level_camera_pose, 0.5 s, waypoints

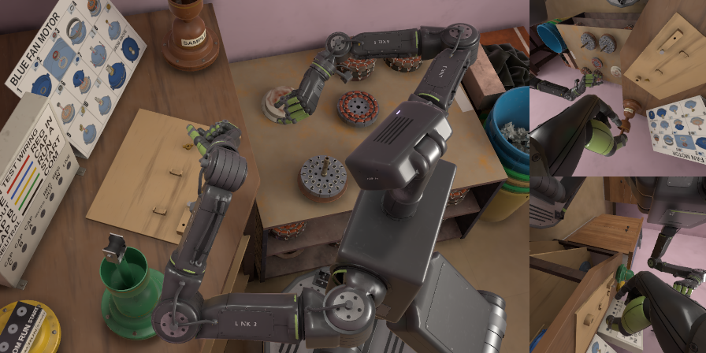R 75 1315 965, -84 53 -9, 11 0 -99, 20, tips 15 22 125, 15 70 126, 6 44 74, -10 40 66, -21 39 59. L -113 1078 739, -64 20 74, -61 -73 -32, 7, tips 15 -31 124, 16 -62 126, 6 -44 74, -10 -40 66, -21 -39 60. Base. Camera 1433, 2 86 51, 100 -3 0
R519829491416553491511500401020t500500500i500500500m500500500r500500500l500500500 L472770435436520574439427468007t500500500i500500500m500500500r500500500l500500500 B500500500

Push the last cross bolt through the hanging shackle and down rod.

R519829491416553491511500401014t500504500i500497500m500500501r501500500l500500501 L470772453442568544424474440007l500500499
